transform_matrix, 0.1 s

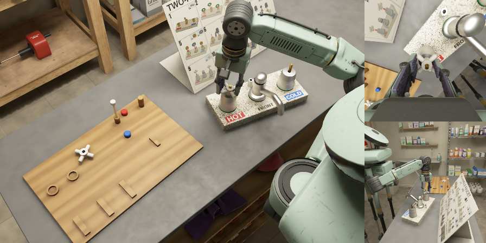R 567 -203 116, 1 0 -100, -95 -32 0, 38. Base. Camera 171 435 943, 40 -44 -80, -75 -66 -1
matrix: 0.318 -0.948 0.006 0.567 -0.948 -0.318 -0.001 -0.203 0.003 -0.005 -1.000 0.116; gripper: 0.038
base: 0.000 0.000 0.000

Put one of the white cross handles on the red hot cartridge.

matrix: 0.319 -0.948 0.000 0.568 -0.948 -0.319 0.003 -0.203 -0.003 -0.001 -1.000 0.099; gripper: 0.028
